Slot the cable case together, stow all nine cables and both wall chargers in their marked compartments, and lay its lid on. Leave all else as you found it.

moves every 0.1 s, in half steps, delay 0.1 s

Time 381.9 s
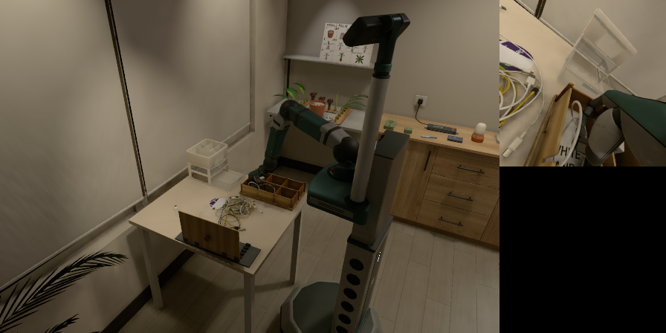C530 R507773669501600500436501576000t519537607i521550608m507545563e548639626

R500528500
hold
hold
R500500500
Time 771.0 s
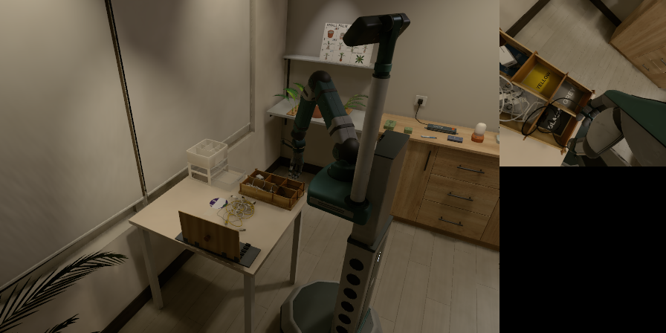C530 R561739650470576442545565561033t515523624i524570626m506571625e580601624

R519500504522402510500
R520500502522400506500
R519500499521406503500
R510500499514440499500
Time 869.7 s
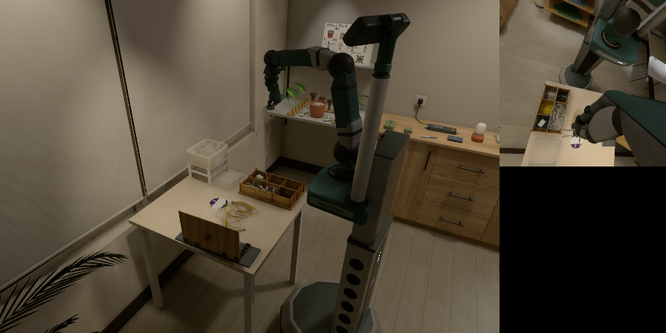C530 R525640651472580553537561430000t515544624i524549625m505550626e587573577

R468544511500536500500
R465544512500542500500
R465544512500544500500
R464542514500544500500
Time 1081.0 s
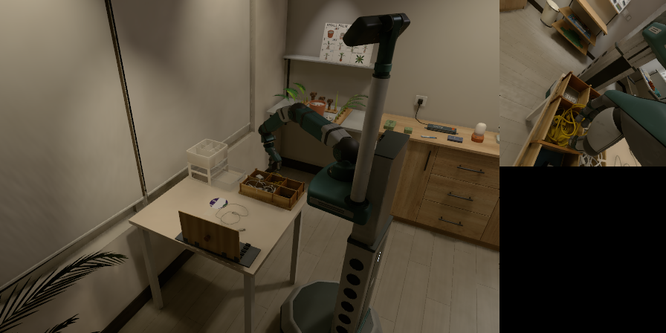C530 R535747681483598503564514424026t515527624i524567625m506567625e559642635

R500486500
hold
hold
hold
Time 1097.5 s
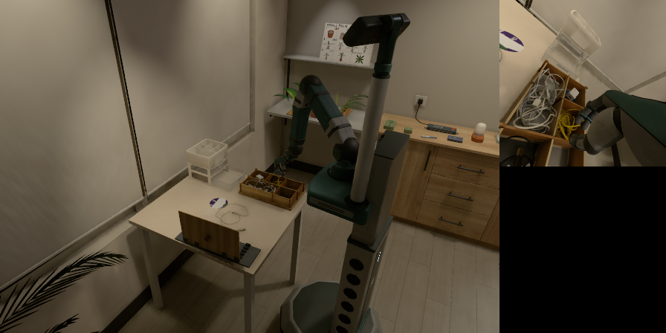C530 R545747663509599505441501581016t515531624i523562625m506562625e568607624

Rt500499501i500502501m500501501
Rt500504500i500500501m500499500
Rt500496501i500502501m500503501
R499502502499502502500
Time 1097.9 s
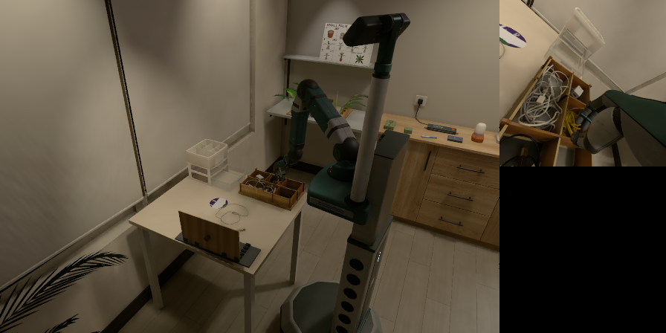C530 R545752663509599505441501581012t515535623i523562625m506561624e567612626

R498512503495518513500
R496522502490532522500
R497526501490528517500
R500524500
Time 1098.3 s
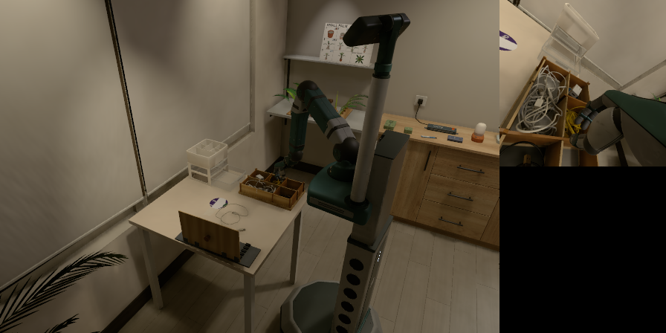C530 R544754663500600500454500589018t515530624i523563625m506563625e566615628

R500516500
hold
hold
hold
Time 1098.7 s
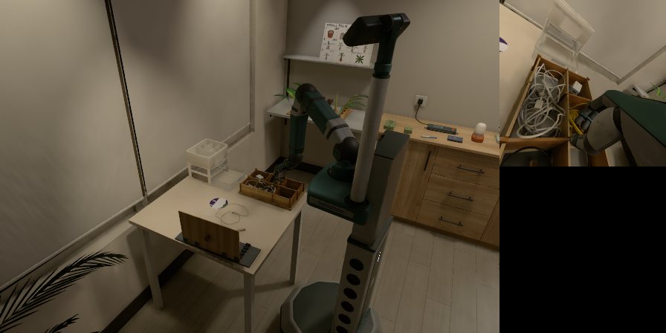C530 R544757663498600499456500590018t515530624i523563625m506563625e566617629

Rt500504500i500495500m500495500
hold
Ri500495500m500495500
Rt500503500i500495500m500495500
Ri500495500m500495500
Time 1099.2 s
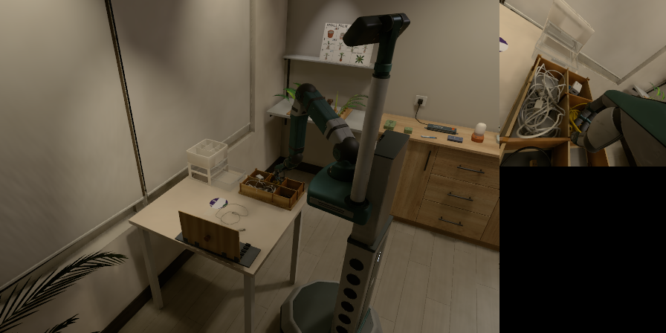C530 R544757663498600499456500590008t515535624i524557626m506557625e566617629

Rt500503501i500495500m500495500
Rt500503501i500494500m500495500
Rt500504500i500494499m500495500
Rt499506499i500494498m500494499
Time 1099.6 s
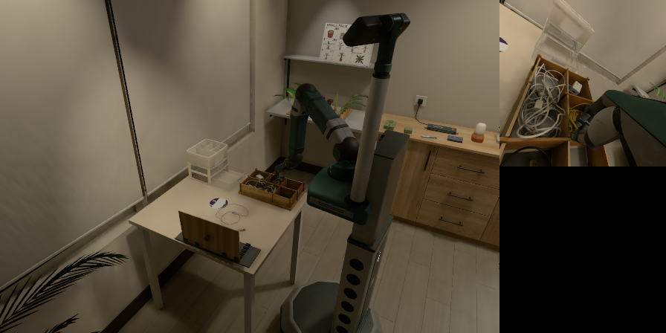C530 R544757663498600499456500590001t516536625i524552626m507553626e566617629

Rt499507500i500496499m500494499
Rt500504499i499500500m500497499
Rt501511496i498496498m499493496
Rt501519493i497491496m498489494
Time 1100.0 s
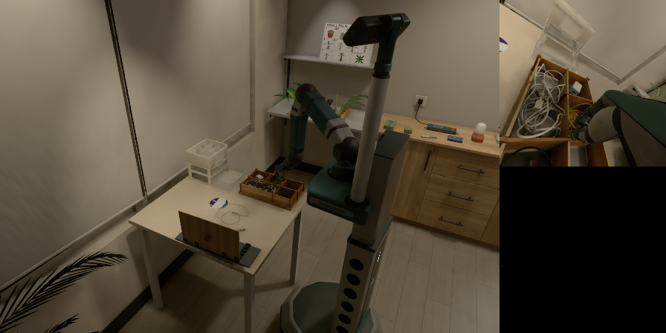C530 R544757663498600499456500590000t515538625i523548625m507550626e566617629

Rt502523491i497490496m498488494
hold
Ri497492497
hold
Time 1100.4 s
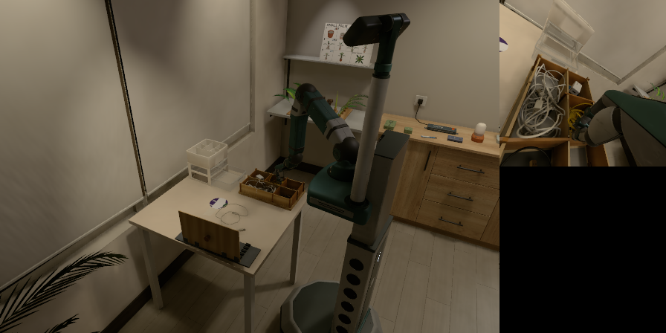C530 R544757663498600499456500590000t514538625i524546624m507548626e566617629

hold
hold
hold
R500498500
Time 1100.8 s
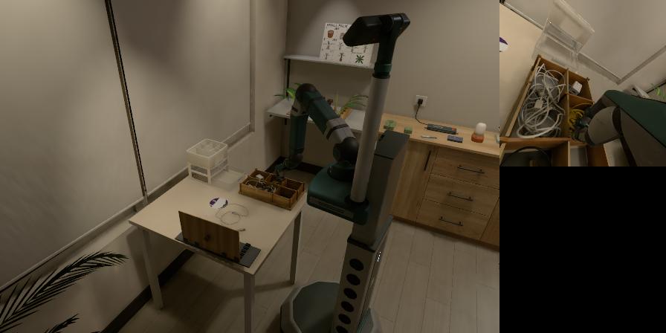C530 R544757663498600499456500590000t514538625i524546624m507548626e566617629

R500496500
hold
hold
hold
R489494515503496499500
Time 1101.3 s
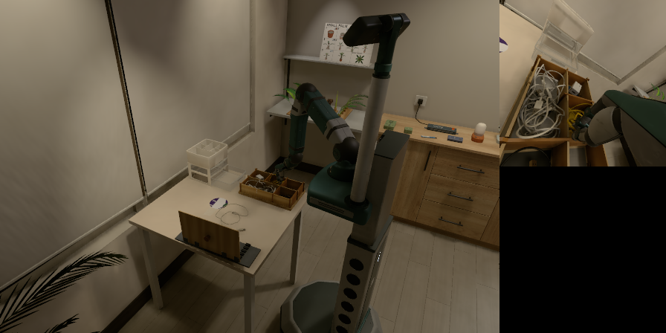C530 R544757663498600499456500590000t514538625i524546624m507548626e566617629

R476492530505494499500
R471494538504494500500
R473504538503500502500
R481518533499508506500
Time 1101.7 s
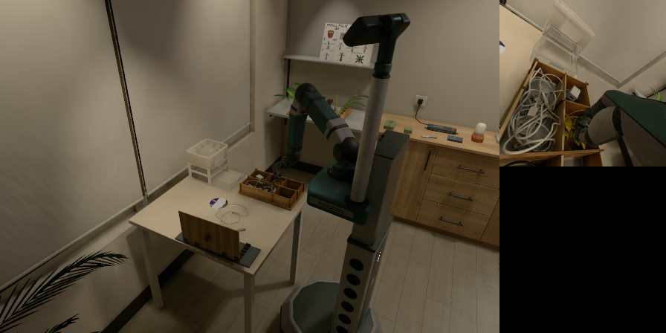C530 R539756669499600502453498588000t514538625i524546624m507548626e565618629

R489532526492516509500
R499542518493514508500
R507548508496508502500
R511550502497504501500
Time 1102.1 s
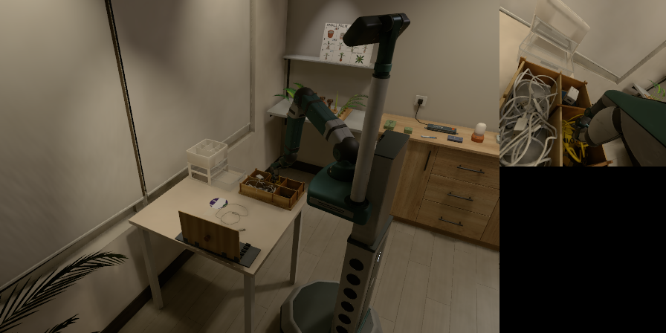C530 R537761673494600499460499592000t514538625i524546624m507548626e564623632

R510546499
R506528501500502500500
hold
R502500501
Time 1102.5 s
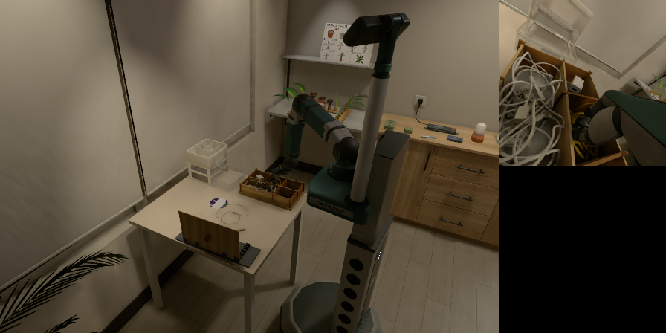C530 R539770674494600497462500593000t514538625i524546624m507548626e564631635

hold
hold
hold
hold
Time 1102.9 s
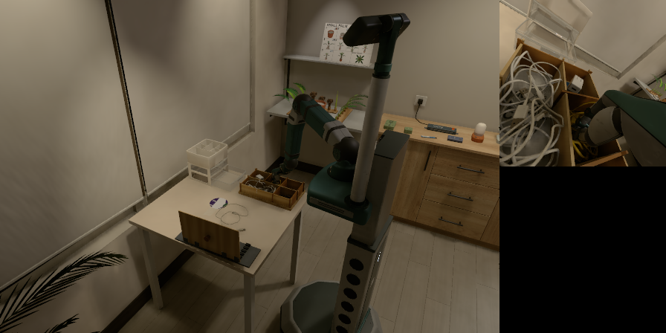C530 R539770674494600497462500593000t514538625i524546624m507548626e564631635

hold
R500498500t503521492i497494497m499492495
R500494500t502510496i500503501m500501498
R501492498t501495499i502515502m500515501
R501492498t501487500i501517501m500516500
R503492499t500484500i501520499m499518500
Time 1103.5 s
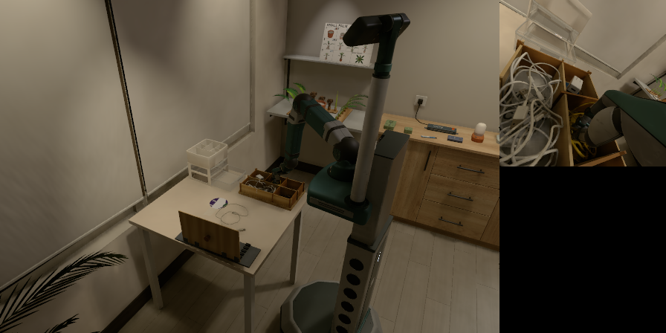C530 R539769673494600497462500593000t515539624i524550626m507552625e564630634

R503490499t500490500i499512499m499510499
R500488500i499506500m499504500
R498486499
R501480494
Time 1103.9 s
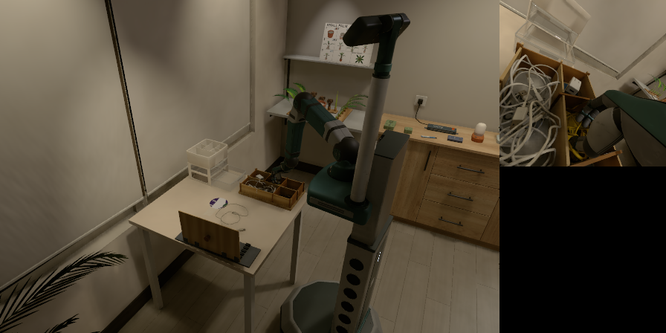C530 R540767673494600498463500593028t515525624i524568625m506568625e565628634

R504472489
R505466484
R503464483
R504464486
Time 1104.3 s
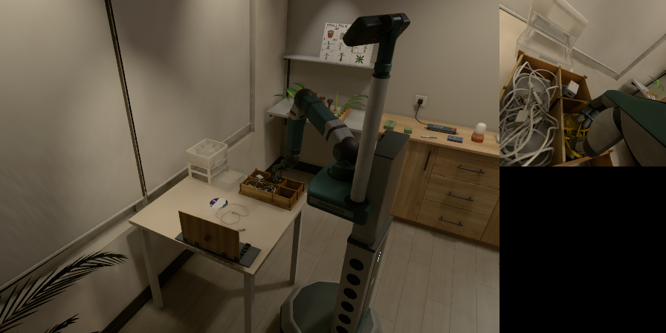C530 R540761671494600498462500593028t515525624i524569625m506568625e566622631

R504468493t500500501
R504480498
hold
hold
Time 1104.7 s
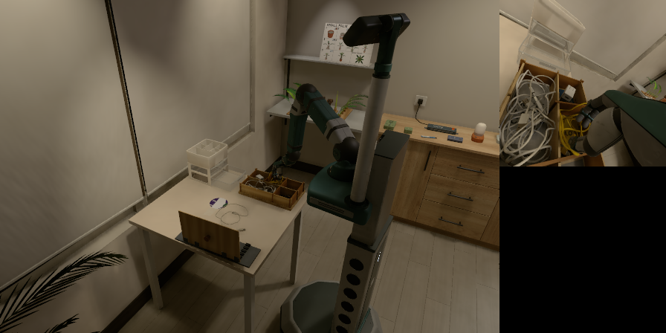C530 R541756670494600498462500593028t515526625i524569625m506568625e567617630

hold
hold
hold
Rt500500499
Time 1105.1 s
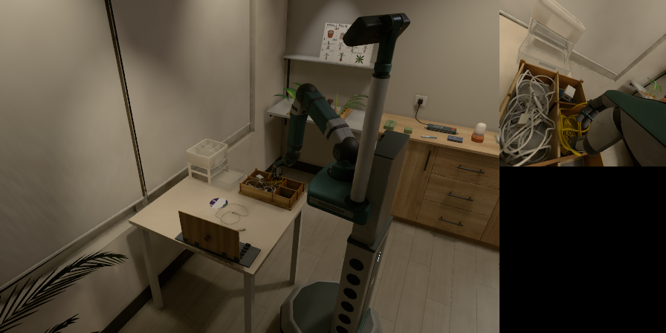C530 R541756670494600497462500593027t515526625i524569625m506568625e567617630

hold
hold
Rt500499500
hold
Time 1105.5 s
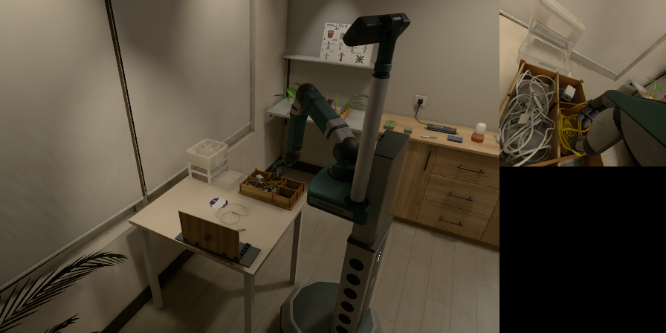C530 R541756670494600497462500593027t515526624i524569625m506568625e567617630

hold
hold
R500478500
R500456500
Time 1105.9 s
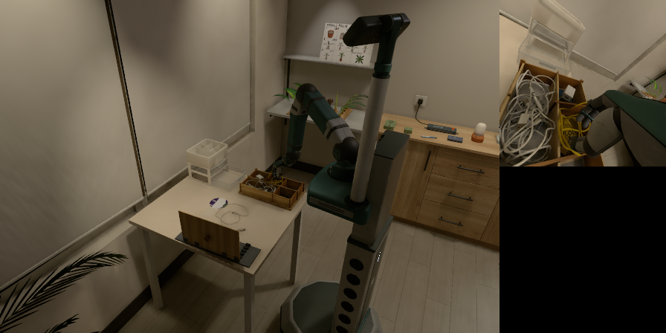C530 R541756670494600497462500593027t515526624i524569625m506568625e567616629

R500444500
R500448500
R500468500
hold
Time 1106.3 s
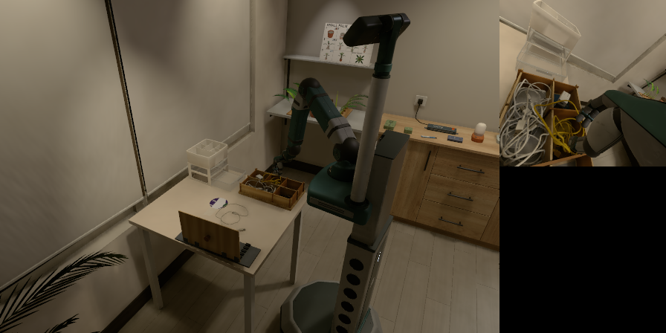C530 R541746670494600498462500593028t515526624i524569625m506568625e569609625

hold
hold
hold
hold
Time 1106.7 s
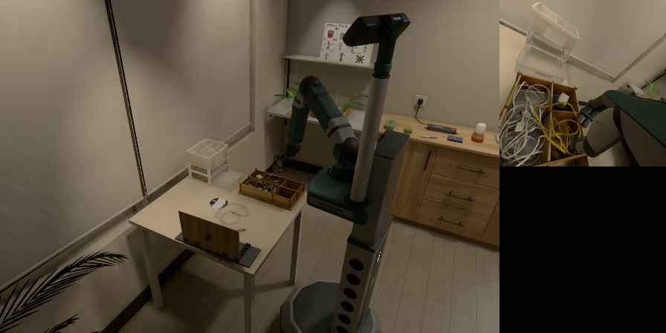C530 R541745670494600497462500593028t515526624i524569625m506568625e569608625

hold
R530490529474504485500
R559480558448506470500
R579472576432508465500
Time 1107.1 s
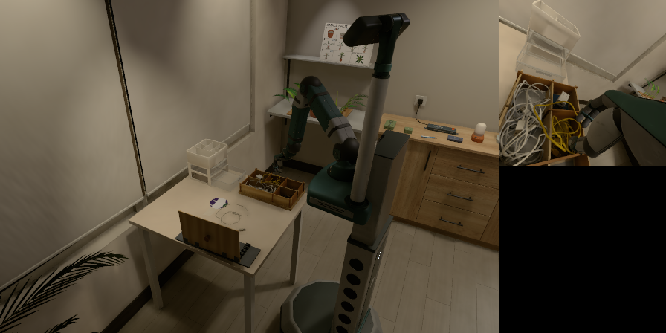C530 R545744673501599487465513593028t515526624i524568625m506568625e573606625

R577474570434506471500
R552482546457504482500
R522490518482502494500
R505496503497500498500
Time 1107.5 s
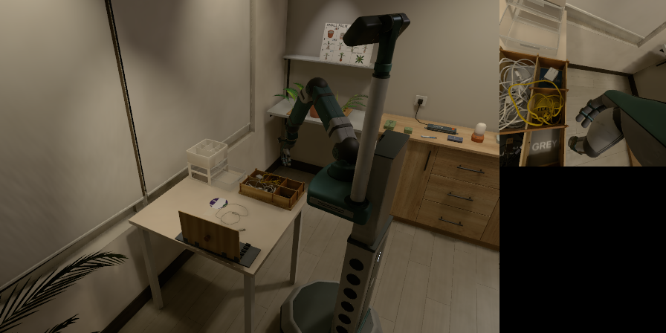C530 R557739683516586452473551582028t515526624i524568625m506568625e578612631

hold
hold
hold
hold
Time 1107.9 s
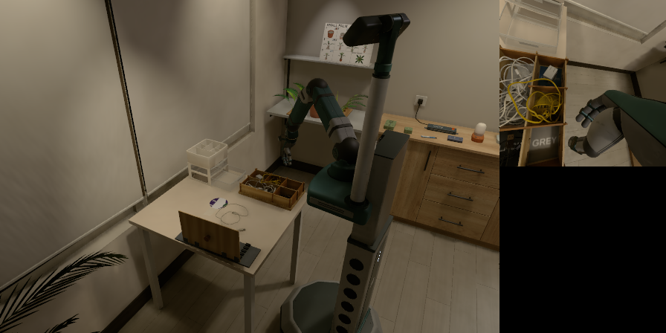C530 R558739683516586451473551582028t515526624i524568625m506568625e579612631

R463502469500490500500t500504500i500496500m500496500
R426506441500480500500
R404506426500474500500t500504500i500496500m500495500
R404504426500474500500t500499500i500501500m501500500
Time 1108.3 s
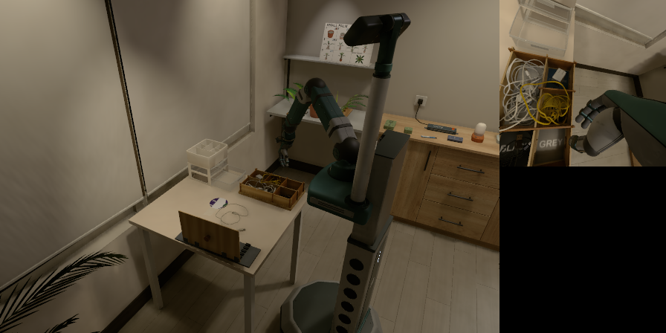C530 R551740677519586452468551579022t515528624i524566625m506565625e574611629

R406506427500474500500t500504499i500498499m500498499
R407508425500474500500t500502500i500497500m500499500
R404506426500474500500t500504499i500498500m500497499
R404506426500472500500t501510497i499496499m500495498
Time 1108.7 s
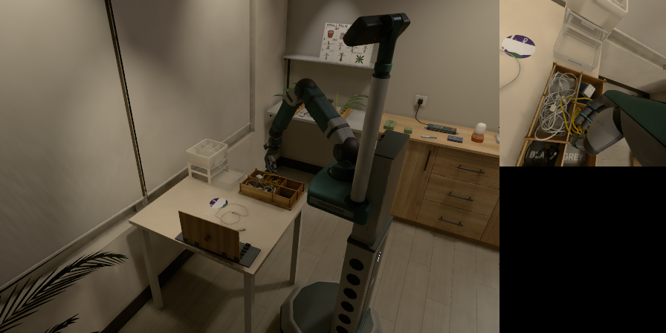C530 R532741662528586457453551572017t516531624i524563625m506563625e562610622

R406506427500472500500t500498500i500501500m500501500
R407506425500474500500t500502500i500498500m500499500
R405506424500474500500t500507498i500496499m500497499
R405506424500474500500t501514496i499493498m500494498
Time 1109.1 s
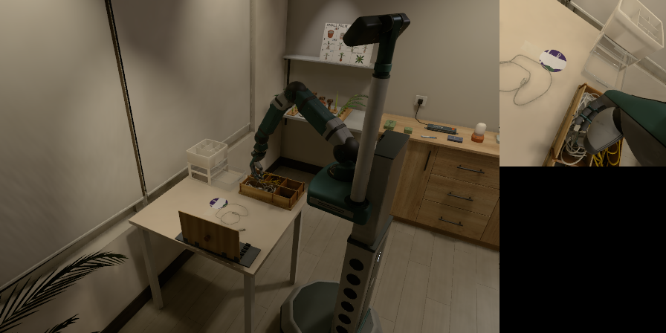C530 R511742645537586464439551560011t516535623i523561625m506560624e548612612

R407506425500474500500t499494502i500503501m500503502
R413506431500476500500t499490504i501505502
R443504455
R478502482500496500500t500496501
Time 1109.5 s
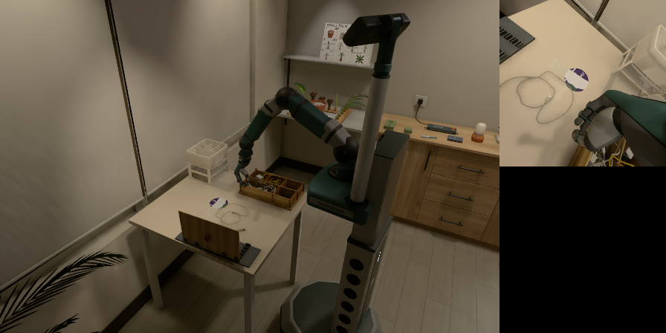C530 R495744633542586470430552549011t515535624i523561625m506561625e540615605

R497500498
hold
hold
Rt500495501i500506502m500497497
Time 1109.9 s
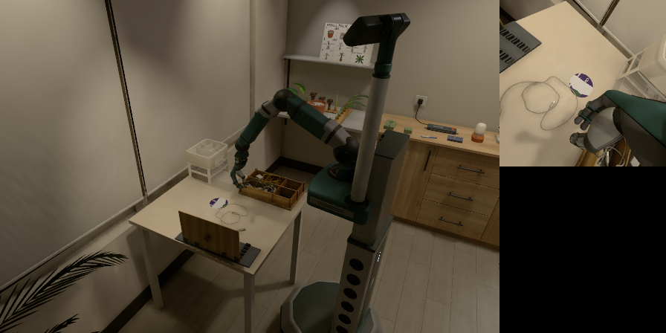C530 R492744630543586471429552548016t515531625i524562625m506562626e539616604

Rt499482502i498520503m499486485
Rt500470501i496531501m499480467
Rt500467498i494532497m499488460
Rt501476497i495523495m501497468
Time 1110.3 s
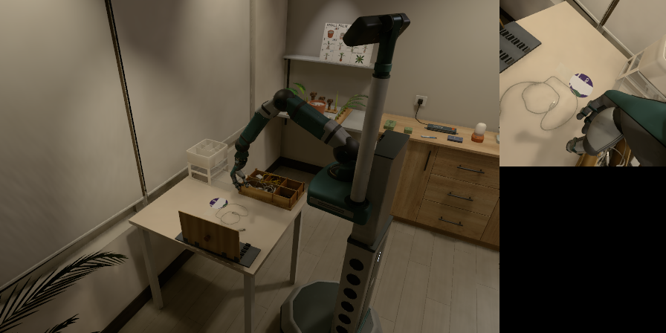C530 R492744630543586471429552548042t515509627i521588628m505544599e539616604

Rt500484497i495512496m501501483
hold
hold
hold
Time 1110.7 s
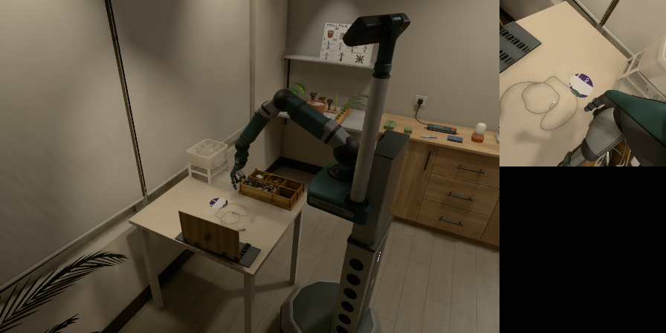C530 R492744630543586471429552548072t515488623i515605623m506544575e539616604

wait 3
R490520466508512518500t500507501i500488502
R476542433516526537500t500512502i500481497
R472554412514532547500t500514501i500484495
R472556412509532552500t500512496i501485483
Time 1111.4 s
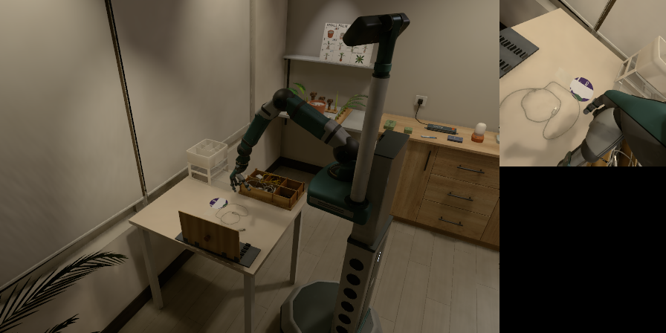C530 R488749622525593473428537559055t515497625i515589623m506544575e536615599

R472558412503532555500t500510491i501489486
R472558412497528556500t501512483i501490491
R472560412493526556500t501510486i501491498
R475562420488520553500t501511491i502488500
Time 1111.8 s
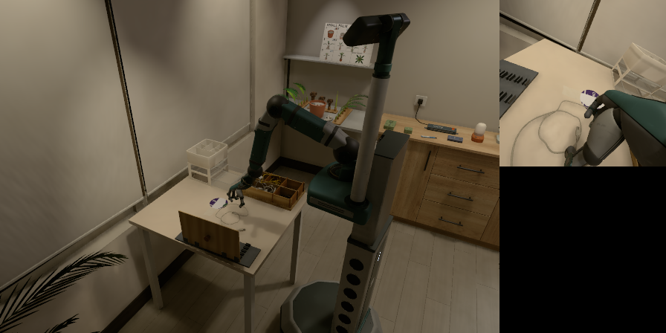C530 R482760607489596473432513572034t516511615i516575608m506544575e530621594

R484566440489514540500t501510497i501495500
R492566465493508524500t501512499i500495500
R497560485496504511500i500497500
R499550495t500506500
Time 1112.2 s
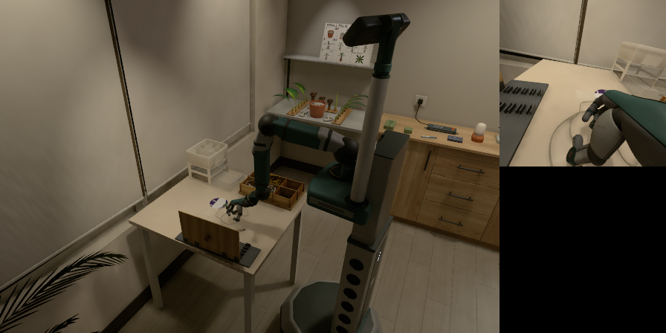C530 R477774595460587470439499579013t517526607i518565608m506543575e521644589

R501538498t499496499i500498499m500500499
R501530498t500499499i501494498m500500498
R502518501t501501500i500499500m500501500
Rm500500501
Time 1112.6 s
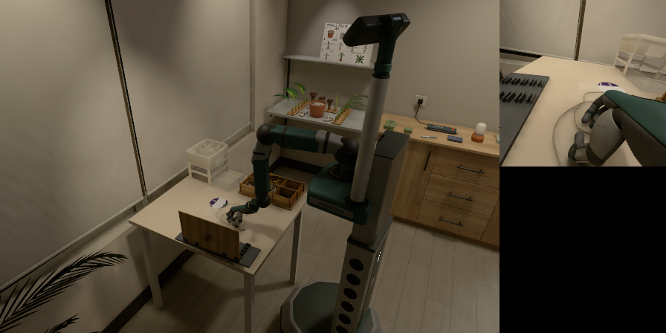C530 R477781594459586469439499579011t517527606i518562607m506543574e521649589

Rt499500501
Rt499503499i500497499m500500499
Rt499506498i501492497m500500497
R500504500t500507498i502491497m500500497
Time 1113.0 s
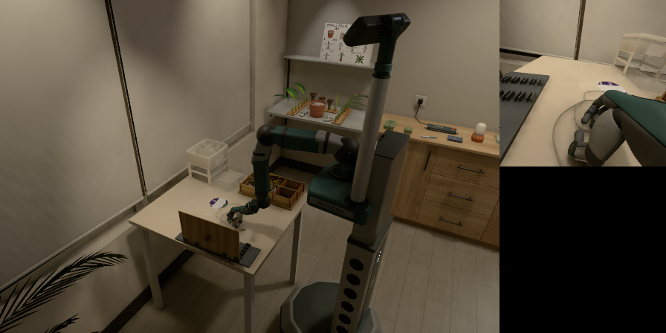C530 R477781594459586469439499579006t518531605i518560607m506543573e521650589

Rt500506498i501493497m500500497
Rt500505499i501495499m500500497
Rt500504499i500496500m500500497
Rt500502500m500500497
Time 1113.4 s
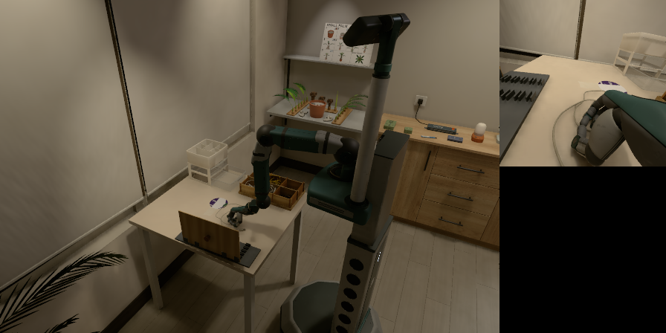C530 R477782594459586469439499579000t519538603i520551604m506543569e521650589

Rt500504500i501496500m500500497
Rt500505499m500500497
Rt500506498i501495498m500500497
Rt500507497i500494497
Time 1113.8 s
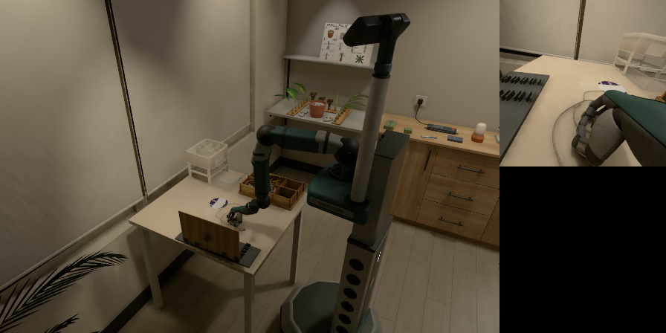C530 R477781594459586469439499579000t519538605i521550606m506543565e521650589

Rm500501498
R500498500i501493497
R500494500t500508497m500501499
R500484500
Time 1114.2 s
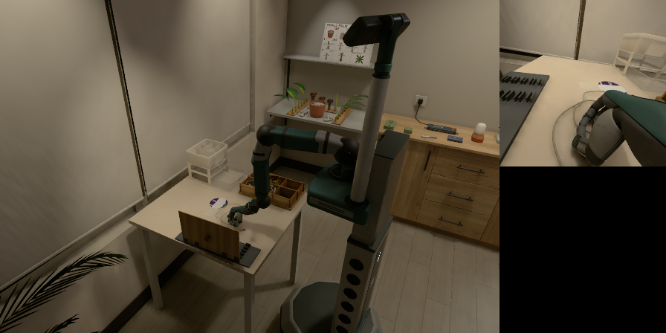C530 R477781594459586469439499579000t518538606i519550607m506544563e521650589

R500472500t500506497i501495497
R500456500t500504498i501496498
R500446500
R500446500m500500501
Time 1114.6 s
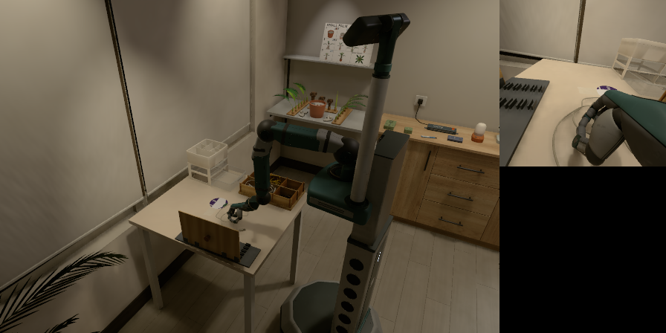C530 R477773594459586469439499579000t518538606i520550607m506545563e522641588

R500456500
R500474500
hold
hold
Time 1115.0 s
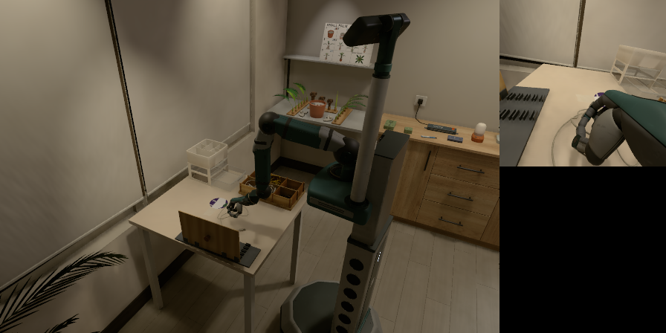C530 R477767594459586469439499579000t518538607i520550607m506545563e523635588

R498500499
R500494500502496497500
R500460504511482481500
R500424512521468464500
R503404515524456454500t500505498
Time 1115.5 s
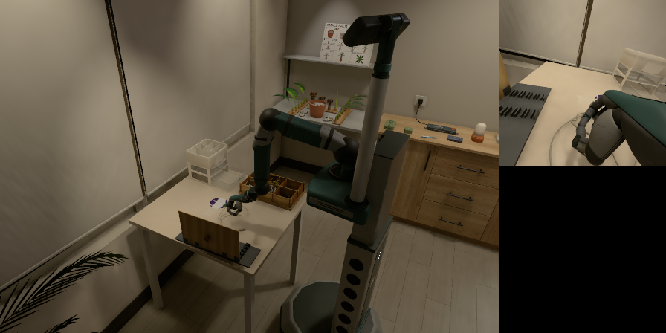C530 R477762595469591472433500574000t518538607i520550607m506545564e524631588

R505402515524450451500t500506497i501495497
R505402512521446452500t500507496i501494496m500500499
R505402512518442453500t500508496
R504402509519430455500t499509495i499493495
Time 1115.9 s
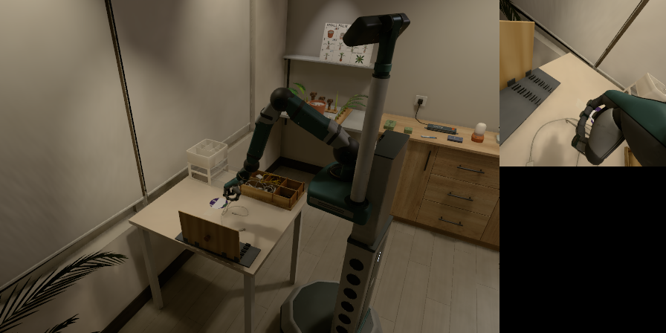C530 R479743599508598484414515548000t519539606i522548607m506545563e534608585

R502402508521418459500t500509495i500493496
R502406504524408467500
R503414502522404474500
R504420500521402475500t502509495i502492495
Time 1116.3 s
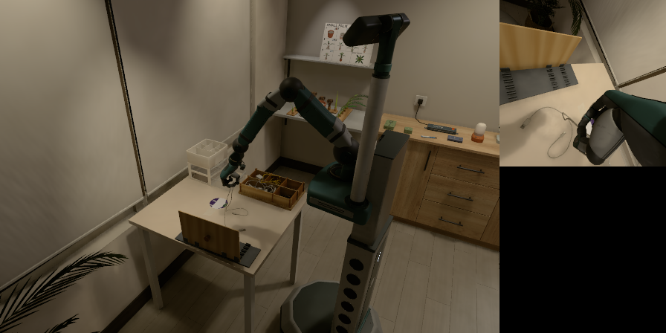C530 R481721601535592518407537491000t517539607i520549607m506545563e544595580

R504420500519400479500
R507420500518400481500
R510420503516400481500
R511420504514400480500
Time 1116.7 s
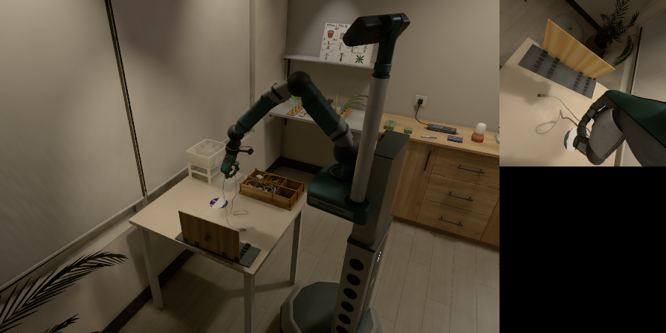C530 R482707602524584549433551446000t517539607i520549607m506545563e549590577

R510420506513400482500
R511418509510398483500
R513414510508400482500
R512410512506402482500
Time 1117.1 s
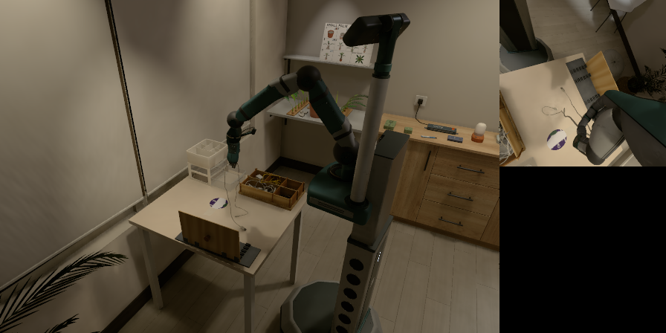C530 R483690604493578563490562422000t517539607i520549607m506545563e557584574

R511410513504408486500
R510410510502424489500t501510495
R508412509501440494500
R508416507500458496500
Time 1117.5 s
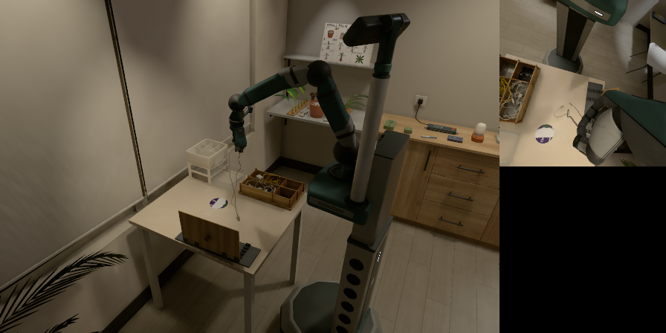C530 R485669606462578550543563435000t517539607i519549607m506545563e568578572

R506420506501468498500
R504422505501474498500
R504422505501476498500
R505422503501476498500
